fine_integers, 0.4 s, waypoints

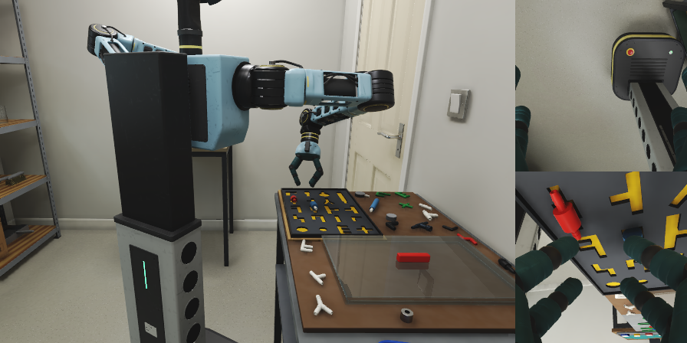R 313 -238 93, -48 -13 -87, 26 -97 0, 31, tips 19 -23 131, 19 24 131, -19 23 131, -19 -23 131. L 368 300 254, 0 0 -100, 0 -100 0, 112, tips 19 66 131, 19 -66 131, -19 -66 131, -19 66 131. Base. Camera -645 -620 430, 83 49 -29, 51 -86 1
31290,-23806,9327,29479,3936,-7894,3091,1851,-2331,13080,1857,2380,13063,-1857,2320,13100,-1857,-2330,13096,36801,30005,25354,31392,-2,-29,11170,1856,6612,13103,1857,-6614,13101,-1857,-6614,13101,-1857,6615,13100,0,0,0

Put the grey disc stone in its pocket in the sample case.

39330,-30513,9553,30767,-6829,-8088,3098,1851,-2306,13084,1857,2381,13057,-1857,2365,13109,-1857,-2353,13053,36828,29932,25376,31406,-1,-15,11170,1856,6612,13103,1857,-6614,13101,-1857,-6614,13101,-1857,6615,13100,1,-1,0
